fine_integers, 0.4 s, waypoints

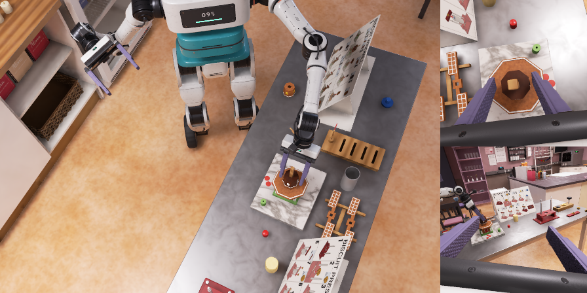R 350 -340 396, 82 56 -16, 51 -82 -26, 128. L 715 229 153, 35 -22 -91, -54 -84 0, 68. Base. Camera 1384 2 1725, -47 -1 -88, 11 99 -7
34972,-33950,39561,-20205,-3326,-15834,12800,71470,22915,15348,28405,-8408,6181,6814,0,0,0

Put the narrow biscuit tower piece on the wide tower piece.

34975,-33979,39548,-20203,-3321,-15833,12800,69550,23656,18256,28389,-8934,6101,6814,8,-6,-3
